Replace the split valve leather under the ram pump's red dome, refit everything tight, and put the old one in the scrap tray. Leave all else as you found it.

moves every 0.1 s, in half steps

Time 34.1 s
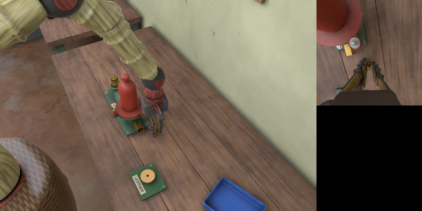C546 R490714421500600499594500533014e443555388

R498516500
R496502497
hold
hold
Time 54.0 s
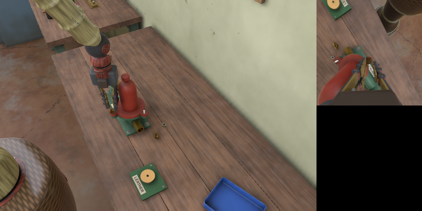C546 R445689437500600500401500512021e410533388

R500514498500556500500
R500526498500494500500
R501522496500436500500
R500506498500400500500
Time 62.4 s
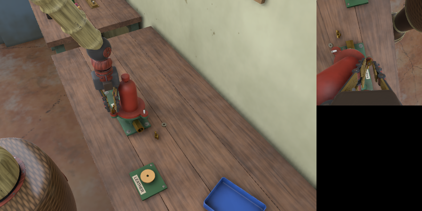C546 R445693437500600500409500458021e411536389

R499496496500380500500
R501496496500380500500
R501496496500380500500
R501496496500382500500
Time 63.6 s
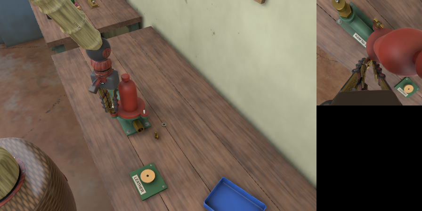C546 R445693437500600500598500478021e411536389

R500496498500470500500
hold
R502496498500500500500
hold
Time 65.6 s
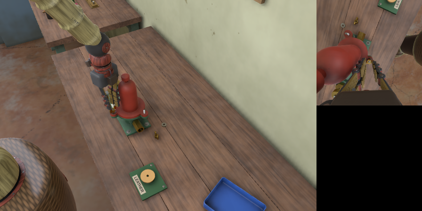C546 R445689437500600500431500428021e410534387

R499496496502618500500
R501496496500620500500
R500496498500620500500
R500498498500618500500
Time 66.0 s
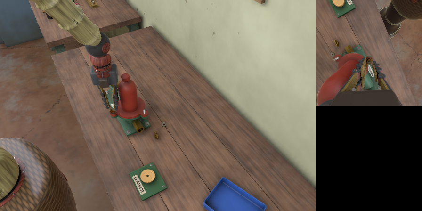C546 R445689437500600500400500503021e410534387

R500508498500580500500
R501522496500520500500
R501526496500456500500
R500512498500412500500
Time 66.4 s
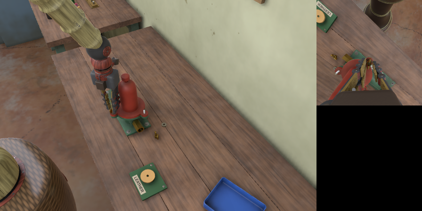C546 R445693437500600499403500525021e411536389

R500500498502388500500
R499496496502380500500
R499496496500380500500
R499496496500380500500
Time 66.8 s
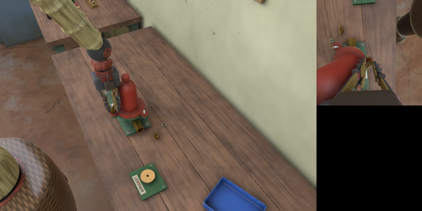C546 R446693437500600500415500448021e411536389

R499496496500380500500
R499496496500380500500
R499496496500380500500
R499496496500380500500
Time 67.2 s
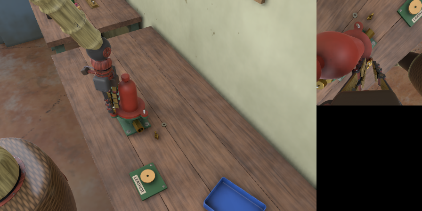C546 R445693437500600500482500402021e411536389

R501496496500380500500
R501496496500380500500
R501496496500380500500
R501496496500380500500
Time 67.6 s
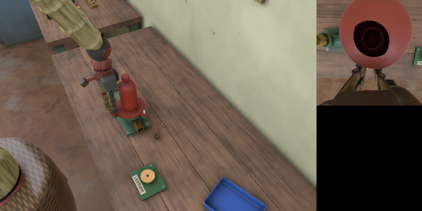C546 R445693437500600500561500421021e411536389

R501496496500380498500
R501496496500382498500
R500486498500420500500
R500472498500480500500
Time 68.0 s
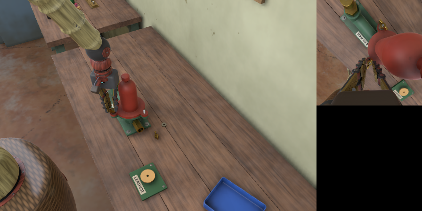C546 R445692437500600500599500484021e411536389

R502468498500544500500
R501480496500590500500
R500494498500612500500
R500498500500618500500
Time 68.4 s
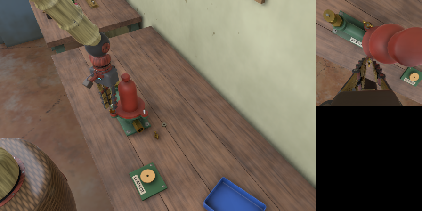C546 R445689437500600500579500439021e410534387

R500496498500620500500
R501496496500620500500
R501496496502620500500
R500498498502620500500
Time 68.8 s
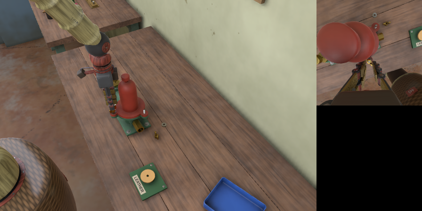C546 R445689437500600500507500400021e410534387

R498498498502620500500
R500496498500620500500
R501496496500620500500
R501496496500620500500
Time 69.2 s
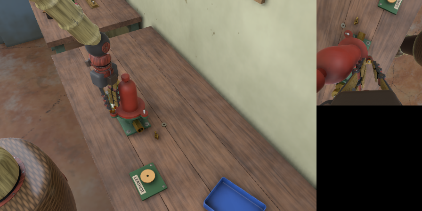C546 R445689437500600500431500428021e410534387

R499498496502620500500
R500496498502620500500
R500496498500618500500
R500496498500618500500
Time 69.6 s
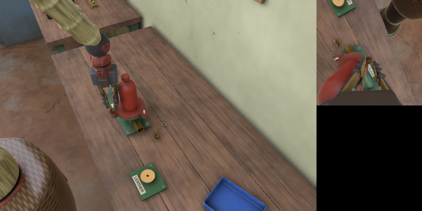C546 R445689437500600500400500503021e410534387

R500508498500580500500
R499524496500520500500
R499526496500456500500
R499514496500410500500
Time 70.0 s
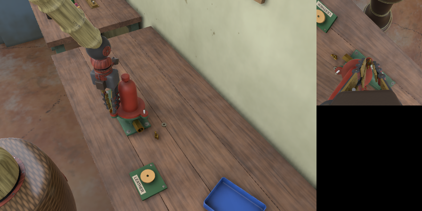C546 R445693437500600499403500525021e411536389

R500500498502388500500
R499496496500382500500
R499496496500380500500
R499496496500380500500
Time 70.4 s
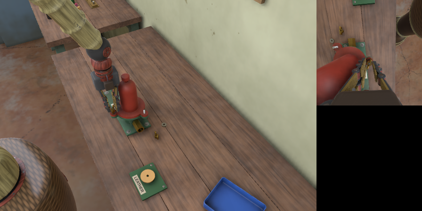C546 R445693437500600500415500448021e411536389

R501496496500380500500
R501496496500380500500
R501496496500380500500
R499496496500380500500
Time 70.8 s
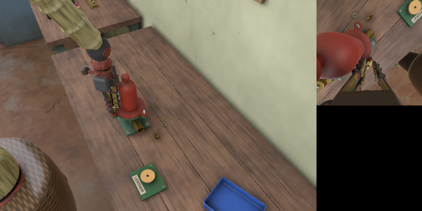C546 R445693437500600500482500402021e411536389

R499496496500380500500
R500496498500380500500
R500496498500380500500
R501496496500380500500
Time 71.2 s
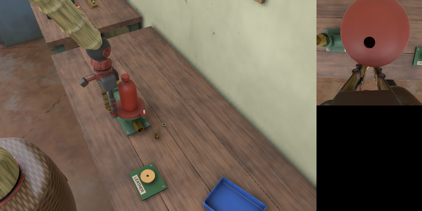C546 R445693437500600500561500421021e411536389

R501496496500380500500
R501496496500382500500
R500498498500410498500
R502498498500454498500
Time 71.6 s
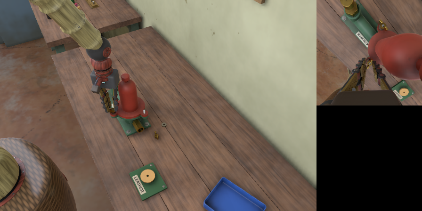C546 R445693437500600500599500486021e411536389

hold
hold
R502494498500504500500
R500480498500518500500
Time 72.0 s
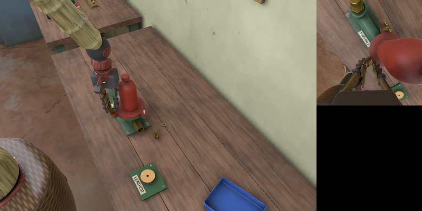C546 R445693437500600500600500491021e411536389

R500466498500536500500
R499470496500570500500
R499486496500600500500
R500498498500616500500
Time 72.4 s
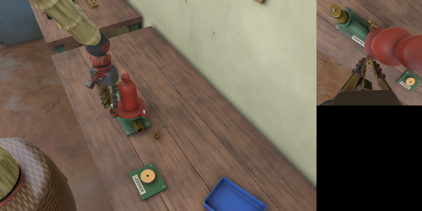C546 R445688437500600500586500449021e409534387

R502498500500620500500
R501498496500620500500
R501496496502620500500
R499496496502620500500
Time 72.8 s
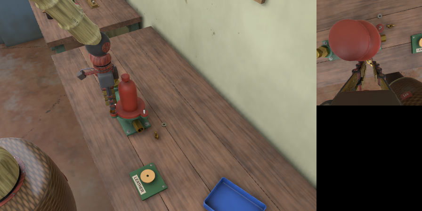C546 R445689437500600500520500402021e410534387

R499496496500620500500
R500496498500620500500
R500498498500620500500
R500498498502620500500
